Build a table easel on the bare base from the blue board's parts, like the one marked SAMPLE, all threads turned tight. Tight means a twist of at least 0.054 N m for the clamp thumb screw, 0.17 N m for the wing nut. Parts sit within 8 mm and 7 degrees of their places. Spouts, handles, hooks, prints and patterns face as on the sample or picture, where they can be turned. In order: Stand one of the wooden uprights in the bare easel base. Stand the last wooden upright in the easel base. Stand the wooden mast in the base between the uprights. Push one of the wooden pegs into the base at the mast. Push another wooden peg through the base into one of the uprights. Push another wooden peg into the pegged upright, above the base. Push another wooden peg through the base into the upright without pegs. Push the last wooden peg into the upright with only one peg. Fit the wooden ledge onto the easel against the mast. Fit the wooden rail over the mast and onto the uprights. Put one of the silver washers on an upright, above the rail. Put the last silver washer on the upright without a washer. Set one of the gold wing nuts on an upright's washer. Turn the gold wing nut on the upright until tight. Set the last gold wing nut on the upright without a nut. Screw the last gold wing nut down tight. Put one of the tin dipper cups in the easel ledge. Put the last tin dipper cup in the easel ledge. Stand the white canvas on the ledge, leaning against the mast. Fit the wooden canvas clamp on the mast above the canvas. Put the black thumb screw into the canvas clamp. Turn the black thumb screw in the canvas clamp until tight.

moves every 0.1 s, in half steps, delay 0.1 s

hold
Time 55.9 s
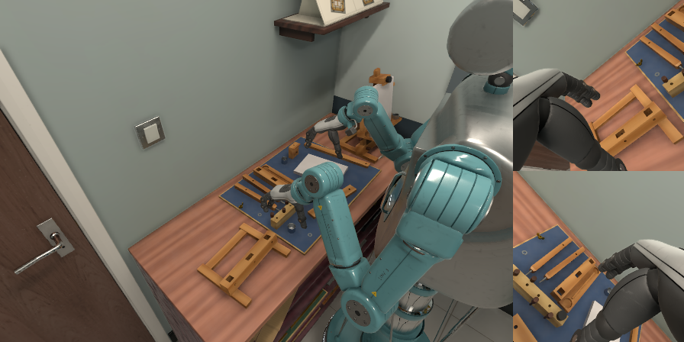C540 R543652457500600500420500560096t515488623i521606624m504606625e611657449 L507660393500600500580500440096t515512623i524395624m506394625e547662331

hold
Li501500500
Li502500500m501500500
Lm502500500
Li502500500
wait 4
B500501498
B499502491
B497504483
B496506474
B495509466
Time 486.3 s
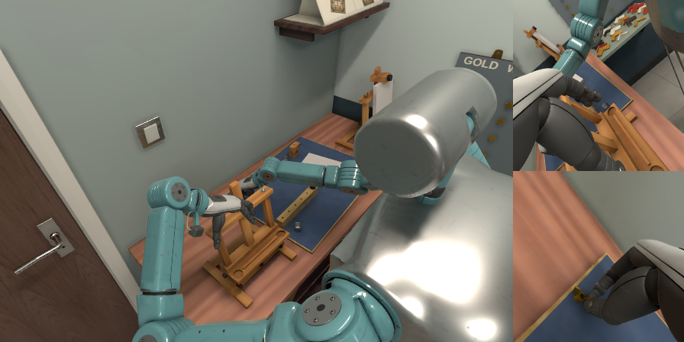C540 R474716463500600501413500549000t515540624i516554625m507544564e561657426 L474654375514599496424508435096t515512623i524399626m507394625e449642302

R511428519502486498500
R520422537504472496500
R525420547506464496500
R525424547506464496500
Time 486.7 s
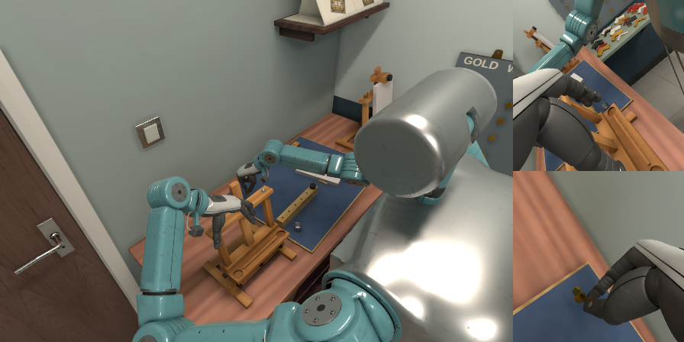C540 R477701469501600503407500537000t515540624i516554625m507544564e565654431 L474654375514599496424508435096t515512623i524399626m507394625e449642302

R520442535504474498500
R513464523502484498500
R507484510502492498500
R502494504
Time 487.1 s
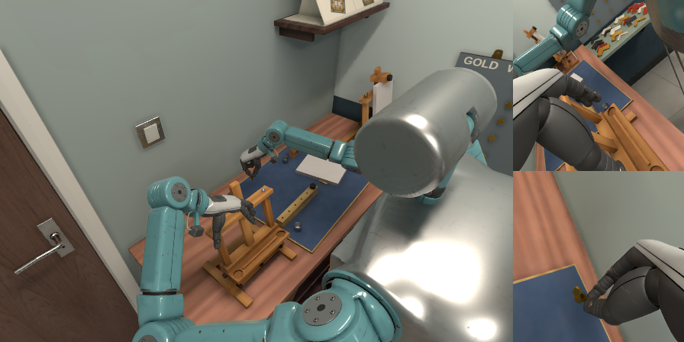C540 R480690475502600506402501520000t515540624i516554625m507544564e567647438 L474654375514599496424508435096t515512623i524399626m507394625e449642302

R500500500
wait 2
R500496500 L500496500
R500482500e498484494 L500482500e504486502
R500464500e495466488 L502466500e508470504
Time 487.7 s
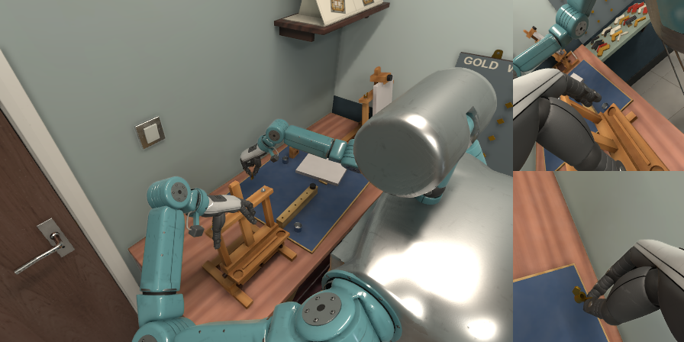C540 R480690476503600507402501520000t515540624i516554625m507544564e567647438 L474653375514599496424508435096t515512623i524399626m507394625e449642302

R500450498e493456486 L502452498e510458503
R502450498e493456486 L502450498e508456506
R500454502500500500500e493456488 L500452500e508458506
R498460500e493458488 L498458502e508460504
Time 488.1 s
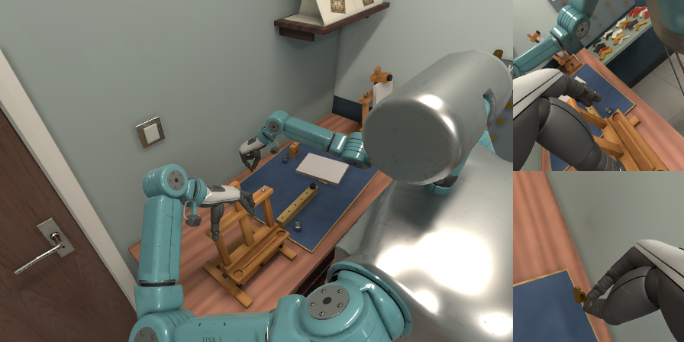C540 R481680475502600507402501520000t515540624i516554625m507544564e566638436 L474644375514599496424508435096t515512623i524399626m507394625e451634303

R500464500e493458486 L498464500e508462502
R500474500e491458485 L500474500e510466497
Rt502508498m500501499e493476488 Le508482500
hold
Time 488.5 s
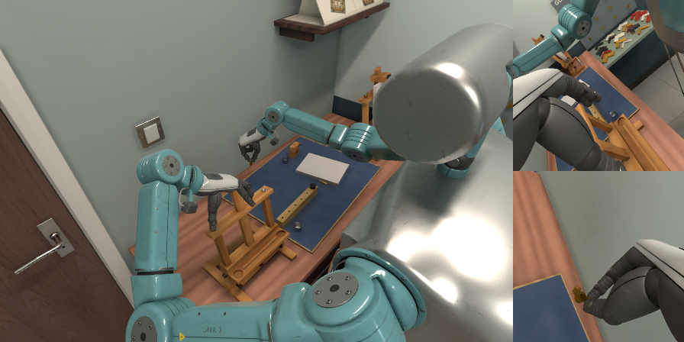C540 R480672476502600506402501519000t515540624i516554625m507544564e564629433 L474636375514599496424508435096t515512623i524399626m507394625e452626303

hold
hold
L500498500
hold
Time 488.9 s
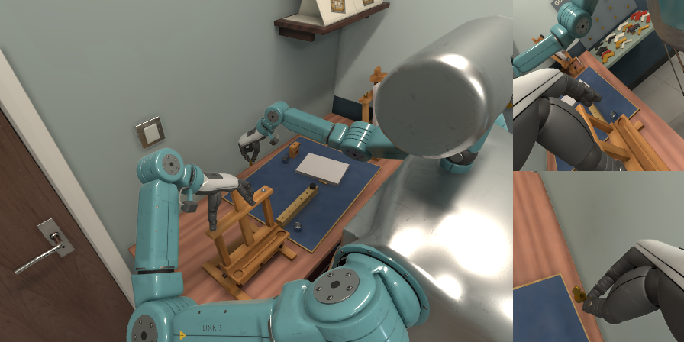C540 R480673476502600507402501520000t515540624i516554625m507545563e564629432 L474636375514599496424508435096t515512623i524398626m507394625e453626303

Lt500493501i500499500m500502500
R500498500 L504498506502496500500t500487501i500505500m500508500
R502496496498498500500 L511496511504490502500t500484501i500509500m500512500
R504494492498496500500 L521496523508482504500t500486500i500510499m500512500
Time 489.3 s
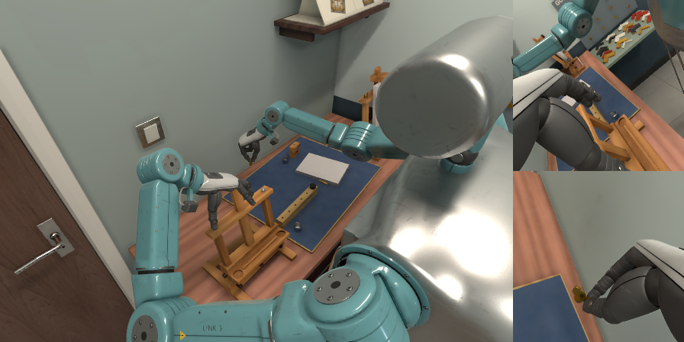C540 R480672476502600507402501520000t515540624i516554625m507545563e564629432 L474636376515599496425509434093t515506624i524399626m507396625e453626303

R505494490496496500500 L530494532512474503500t500487500i500509499m500512500
R505490486496494500500 L536492538514468503500t500486500i500510500m500512500
R507486480494492500500 L538490540516466503500t500484500i500512500m500512500
R509484475494490498500 L541492542516466505500t500487500i500512500m500512500
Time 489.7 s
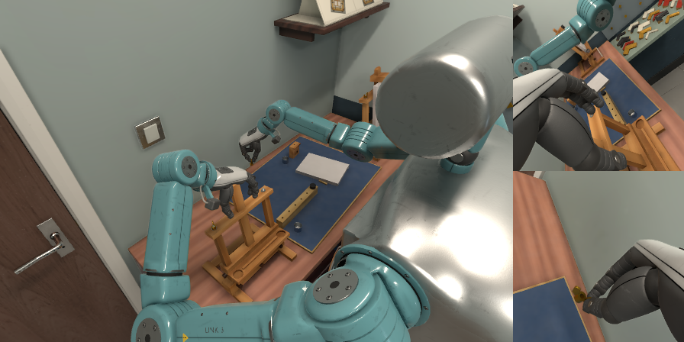C540 R481671473502600504401501516000t515540624i516554625m507545563e565629433 L479635382512599506438512423062t515489624i524412625m506411625e454628303

R508482471492490498500 L539492542516466505500t500491500i500511500m500512500
R508480469492488500500 L539492544516466503500t500499500i500512500m500512500
R510480467492488500500 L539492542516466503500t500499500i500505500m500505500
R510480467492488500500 L541492542516466505500t500498500i500505500m500505500
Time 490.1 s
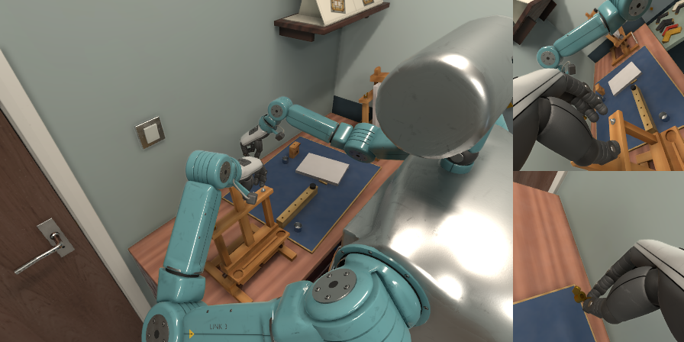C540 R483667467502600499400502508000t515540624i516554625m507545563e567631433 L487633392505598520458520411035t515476624i524427626m506426625e457632306

R510478467490488501500 L541492542516466505500t501493499i500503499m500503499
R510478469490486501500 L541492544516466505500t500501500i500502500m500502500
R510480467490486499500 L541492544516464505500t500496499i500503499m500503499
R510480467492488498500 L541492544516464505500t501486497i499508499m500507498
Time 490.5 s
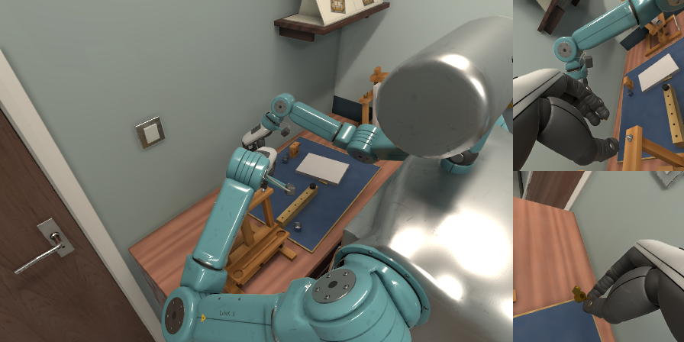C540 R485663460502600493400502499000t515540624i516554625m507545563e569632434 L496631401496595531480529406026t515473624i524432625m506431625e462636314

R510478467492488500500 L539492544516466505500t500498500i500501500m500501500
R510480467490488501500 L539492544516466505500t500504501i500498501
R510480467490486501500 L537494542518466505500
R510480467492486498500 L528502532518470503500m500498501
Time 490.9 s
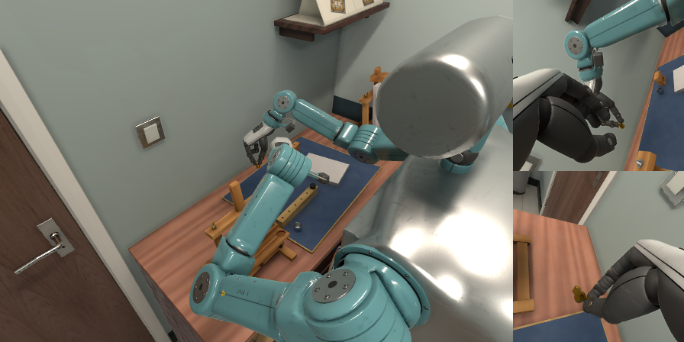C540 R487658453503599487401501490000t515540624i516554625m507545563e570632434 L504629411484591539503540408020t515469623i523434625m506434624e472639327

R510480467492488498500 L515512519520474499500
R508478465492488500500 L492530498524482497500
R508480467492488500500 L473546480526492492500
R506484466492486502500 L456562463527500490500
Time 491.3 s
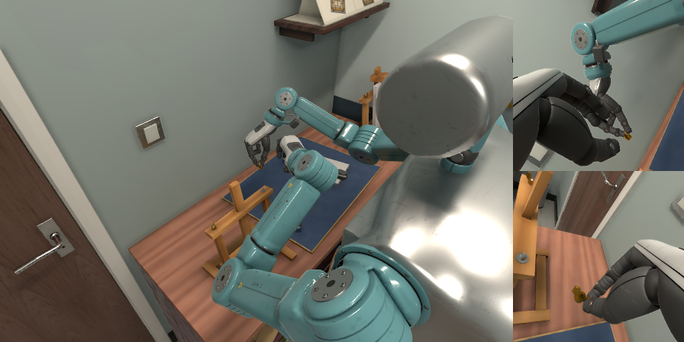C540 R489654446504598482402501480000t515540624i516554625m507545563e570633433 L507632415476584548520553418027t515475624i524432626m506432625e480644328

R504488466492486502500 L445570451531504488500
R502490466494488504500 L445570449533504490500e483528345
R500492466496488504500 L449564453534504494500
R500496468498488506500 L460554462534504498500
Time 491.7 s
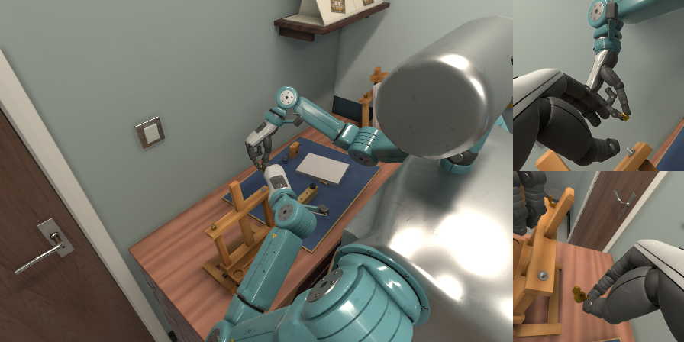C540 R490651438504597478404497471000t515540624i516554625m507545563e570634433 L497645407483573566524568431028t515475624i524432626m506432625e476653299

R500498468498488506500 L470546468534502500500
R498500470498488506500 L481534477534500504500
R496502472500490506500 L489522485535498508500
R497502476500492506500 L493520486529498508500
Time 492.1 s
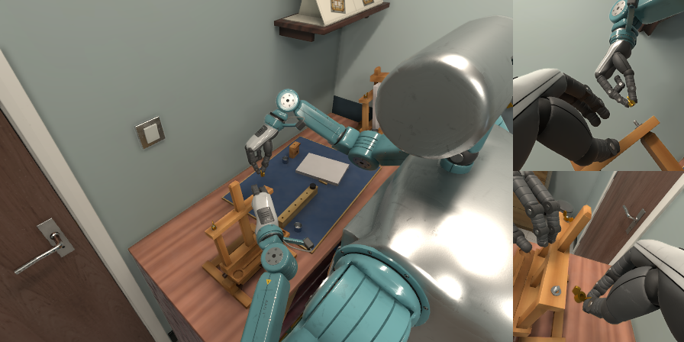C540 R490650431502597477407493463000t515540624i516554625m507545563e570636431 L490654401484555582524583449028t515475624i524432626m506432625e486658279

R499502484500494504500 L495522490518498507500
R497500488500496504500 L496518494514496507500
R497500490500496504500 L496510496516496505500
R497502490500496502500 L496510494520498507500
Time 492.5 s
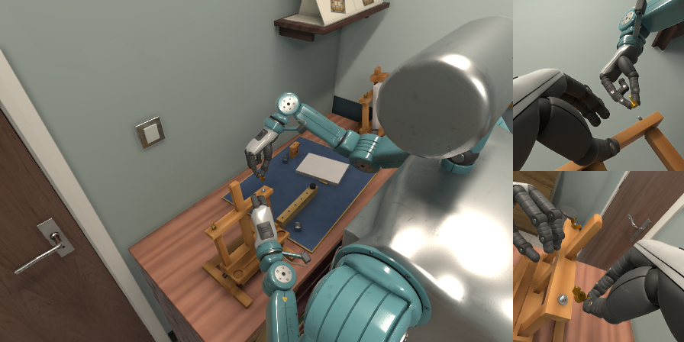C540 R490650427499597478410490458000t515540624i516554625m507545563e570638429 L488658399480540589520591463028t515475624i524432626m506432625e502664275

R497502488500496502500 L495514490527498508500
R499500488500496504500 L495514490529498508500
R500500492 L498510492522498507500
R500500496500498502500 L500506496514498503500
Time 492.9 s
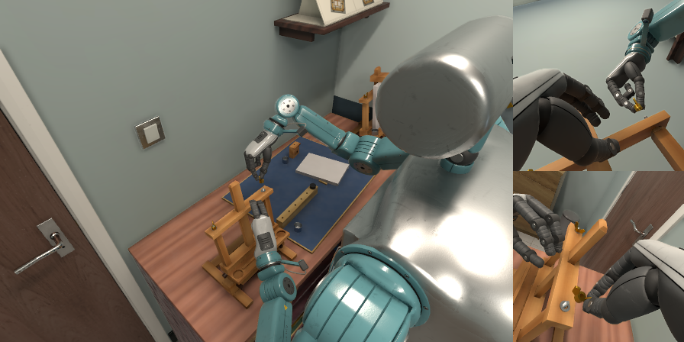C540 R489651425498597478411488456000t515540624i516554625m507545563e570639429 L487660397476523595515597481028t515475624i524432626m506432625e491661277

hold
R500500500
hold
hold
L498502506
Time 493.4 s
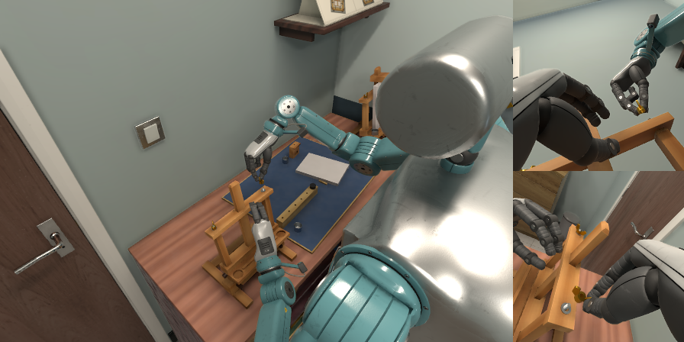C540 R489651424497597478412487455000t515540624i516554625m507545563e570639428 L487661397475516596514598487028t515475624i524432626m506432625e491661279

L495504516
L494506528500498502500
L492508539500496502500
L490508539
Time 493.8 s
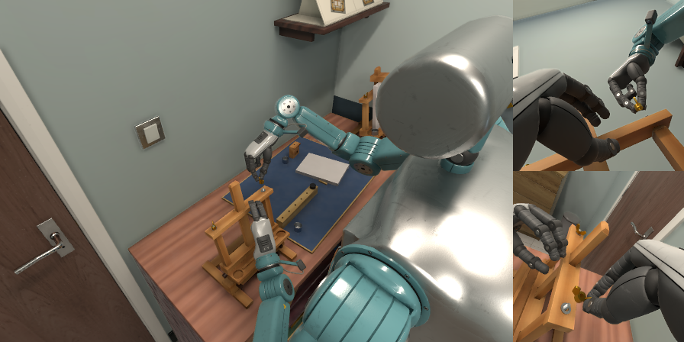C540 R489651424497597478412487455000t515540624i516554625m507545563e570639428 L486661400475516595514598487028t515475624i524432626m506432625e491661282

L490506535500498500500
L493504524
L497502516
L498502506
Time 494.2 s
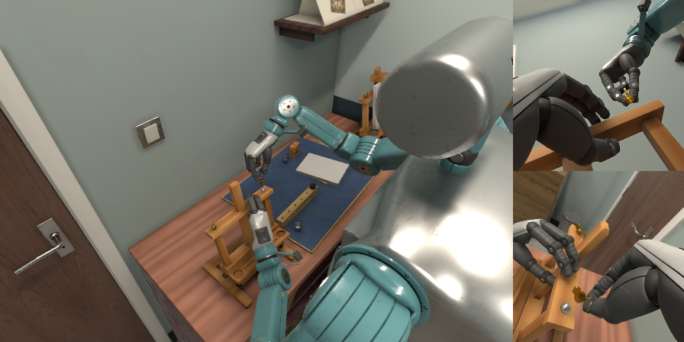C540 R489651424497597478412487455000t515540624i516554625m507545563e570639428 L484663407473516595513598488028t515475624i524432626m506432625e491662289

hold
hold
Lt500494500i500506500m500505500
hold
Li500506500m500505500
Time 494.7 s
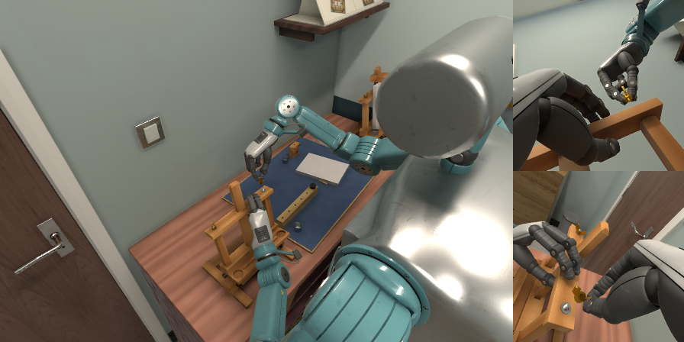C540 R489651424497597478412487455000t515540624i516554625m507545563e570639428 L484663408473516595514598487026t515474624i524433626m506432625e491662290

Lt500496500i500506500m500505500
Lt500496500i500506500m500505500
Lt500496500i500506500m500505500
Lt500496500i500501499m500506500
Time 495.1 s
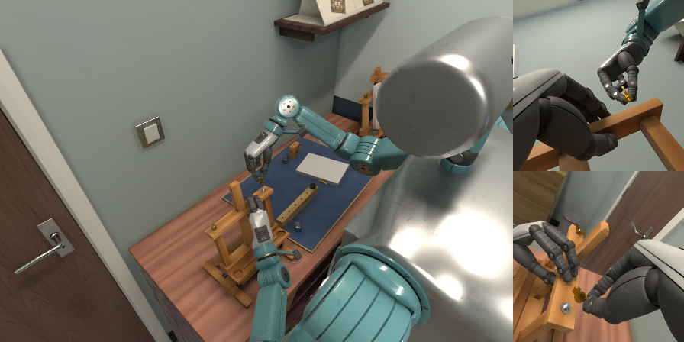C540 R489651424497597478412487455000t515540624i516554625m507545563e570639428 L484663408473516595514598487013t515468624i524440626m506439626e491662290

Lt500495498i499505498m500503498
Lt501483494i498511496m499508496
Lt503472487i497517493m499513492
Lt504469486i496519493m499515492
Li496519492m499515492
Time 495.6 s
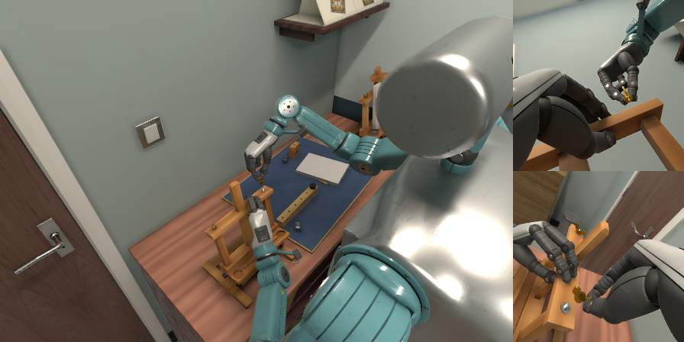C540 R489651424497597478412487455000t515540624i516554625m507545563e570639428 L484663408473516595514598487007t516464624i524442626m507442625e491662290

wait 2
L500504500
L500508502
L500512502
L500516500
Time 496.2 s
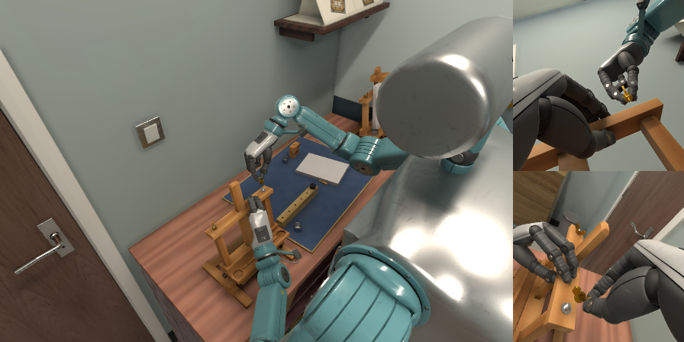C540 R489651424497597478412487455000t515540624i516554625m507545563e570639428 L484663408473515595513598488007t516464624i524442626m507442625e491662291

hold
hold
hold
R500504500500500498500
R500508500502500496500
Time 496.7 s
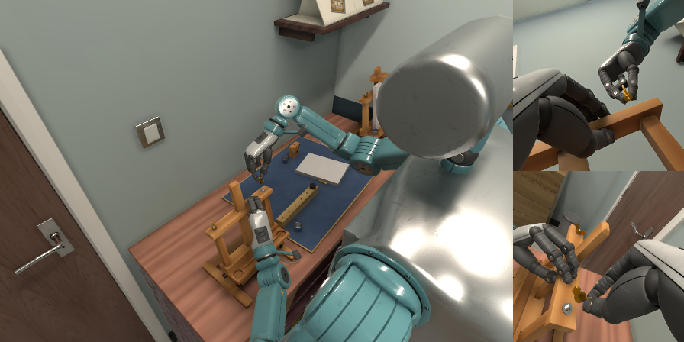C540 R489651424497597478412487455000t515540624i516554625m507545563e570639428 L484663408473514595513598489007t516463623i524441626m507440625e491662291

R498512500504498492500
R498516498505498490500
R500518498504498492500 Lt503473487i496521491m498517491
R500518498502498494500
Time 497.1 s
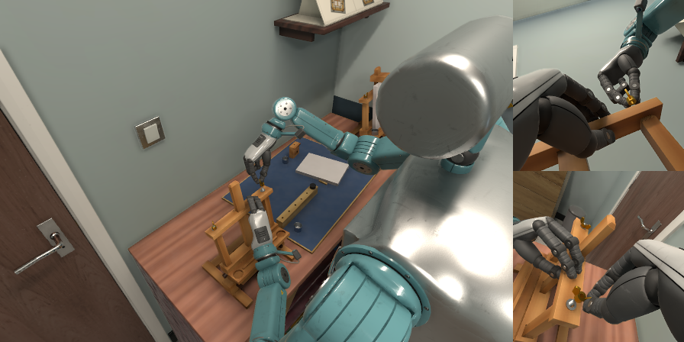C540 R489654424503598481412494454000t515540624i516554625m507545563e569638428 L484663408473514595513598489007t516463623i524441626m507440625e491662291

R500514498
R500512498
hold
R500506500
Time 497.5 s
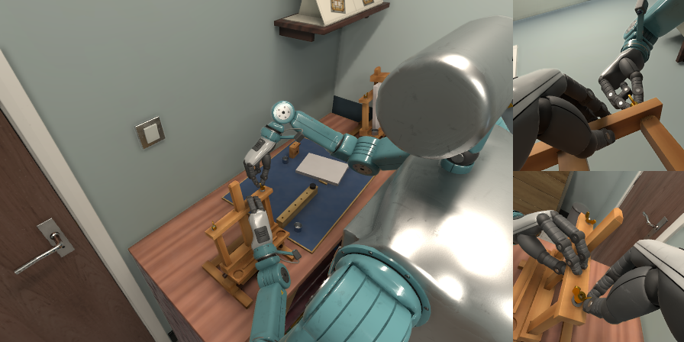C540 R489657424505598481412495453000t515540624i516554625m507545563e569639428 L484663408473514595513598489007t516463623i524441626m506440625e491662291

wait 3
Rt501504499i501496499
Rt500499500i500499500
Ri500501500
Rt500498500i500502500
Rt500498500
Rt500497500i499503500
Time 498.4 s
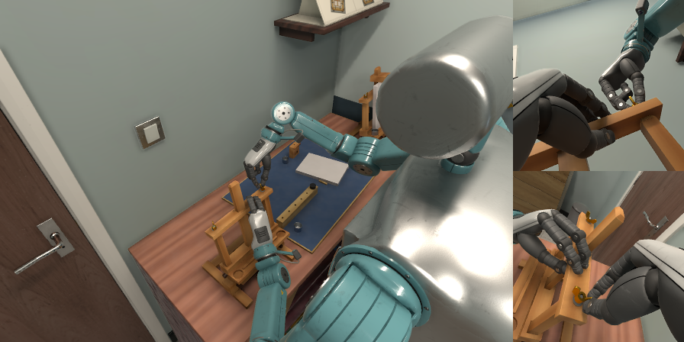C540 R489657423505598481412495453000t515539624i516555625m507545563e569639428 L484663408473514595513598489007t516463623i524441626m506440625e491662291

R500500502t500491500i499509500m500498503
Rt500487500i499513500m500499503
Rt500488500m500499508
Rm500500505
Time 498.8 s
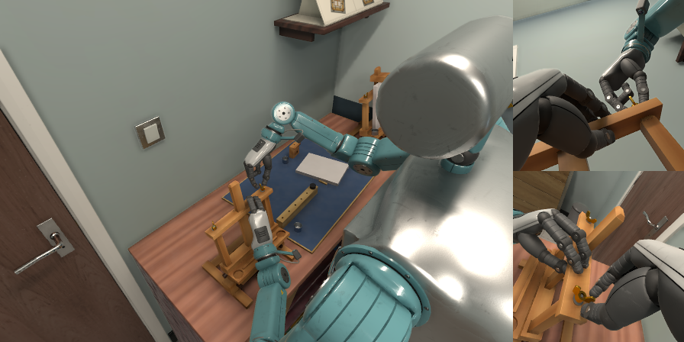C540 R490657424505598481412495453007t515532624i516563625m507544565e569639428 L484663408473514595513598489007t516463623i524441626m506440625e491662291

hold
Ri500501500m500500502
Rm500500502
hold
Rm500500502
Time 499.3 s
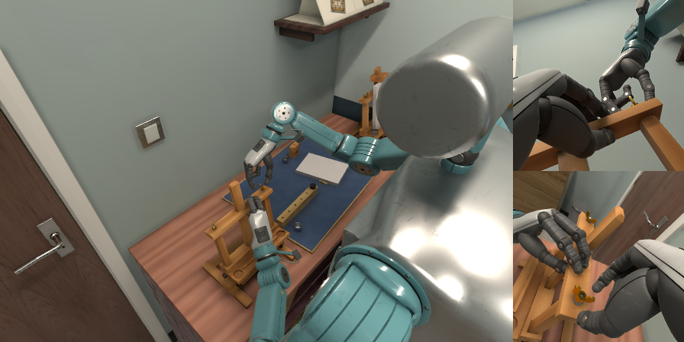C540 R490657424505598481412495453018t515524624i515570625m507544571e569639428 L484663408473514595513598489007t516463623i524441626m506440625e491662291

Rm500500502
hold
Rm500500502
hold
R498494500
R496480502
R504474506504500496500
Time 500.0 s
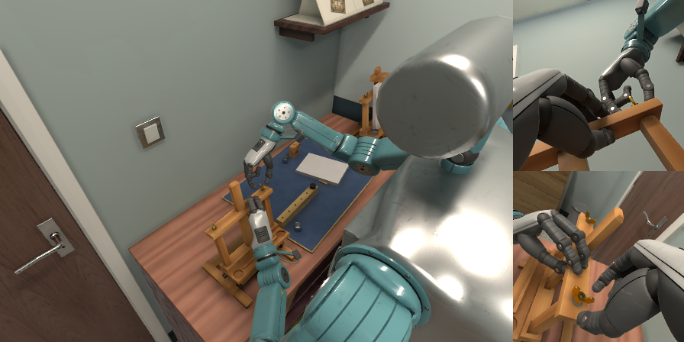C540 R489656424505598481412495453018t515524624i515570625m507543574e569639428 L484663408473514595513598489007t516463623i524441626m506440625e491662291

R522478507507498490500
R535486508509498485500
R539492508511496483500
R530494506509496485500 Li495522490
